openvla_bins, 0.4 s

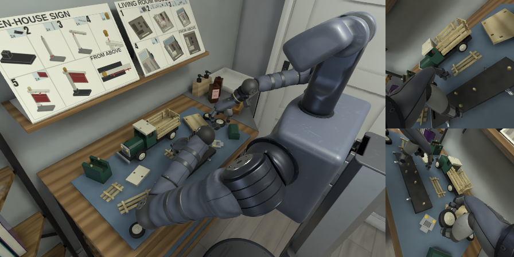R 135 -31 1120, -5 78 63, -100 -8 2, 47, tips 16 18 124, 25 80 125, 6 81 125, -10 43 56, -22 42 51. L -36 124 997, -5 78 63, 76 43 -48, 89, tips 15 6 124, 24 -99 126, 6 -99 125, -10 -40 66, -22 -39 60. Base. Camera 820, 5 -77 -63

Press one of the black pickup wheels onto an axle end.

151 119 137 127 135 133 87 128 128 128 128 128 128 128 128 128 128 128 128 128 128 128 141 139 143 128 127 127 238 128 128 128 128 128 128 128 128 128 128 128 128 128 128 128 128 128 128
